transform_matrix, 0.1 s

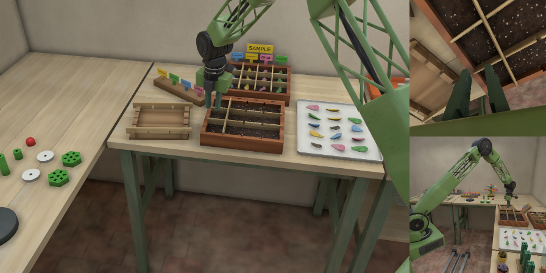R 914 -120 86, 0 0 -100, -93 -37 0, 24. Base. Camera 73 670 831, 60 -53 -60, -66 -75 1
matrix: 0.370 -0.929 -0.001 0.914 -0.929 -0.370 0.002 -0.120 -0.002 0.000 -1.000 0.086; gripper: 0.024
base: 0.000 0.000 0.000

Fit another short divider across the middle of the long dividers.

matrix: 0.143 -0.990 0.000 0.933 -0.990 -0.143 0.002 -0.083 -0.002 0.000 -1.000 0.086
